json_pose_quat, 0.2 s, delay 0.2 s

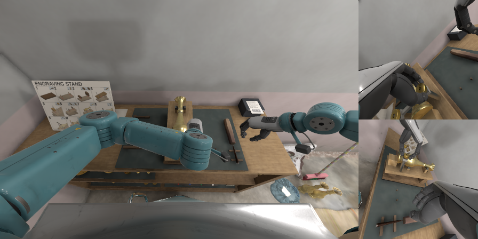R 363 -292 202, 0 0 -100, 65 76 0, 16, tips 16 31 124, 24 62 125, 7 62 125. L 360 -58 211, 18 1 -98, -98 7 -17, 23, tips 16 -27 124, 24 -65 126, 7 -66 125. Base. Head 0 52. Camera 111 0 643, 61 0 -79, 0 -100 0
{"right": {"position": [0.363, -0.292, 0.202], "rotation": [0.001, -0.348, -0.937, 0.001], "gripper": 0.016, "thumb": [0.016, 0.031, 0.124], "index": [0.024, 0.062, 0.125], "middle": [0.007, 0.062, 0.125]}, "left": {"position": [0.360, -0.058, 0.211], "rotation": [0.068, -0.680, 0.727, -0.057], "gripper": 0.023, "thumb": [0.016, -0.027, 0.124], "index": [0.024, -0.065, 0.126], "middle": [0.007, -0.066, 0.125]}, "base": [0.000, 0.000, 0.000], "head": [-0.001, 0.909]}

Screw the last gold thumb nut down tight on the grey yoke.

{"right": {"thumb": [0.015, 0.030, 0.124]}, "left": {"rotation": [0.082, -0.356, 0.930, -0.029], "gripper": 0.008, "thumb": [0.017, -0.045, 0.119], "index": [0.023, -0.055, 0.123], "middle": [0.006, -0.057, 0.122]}}
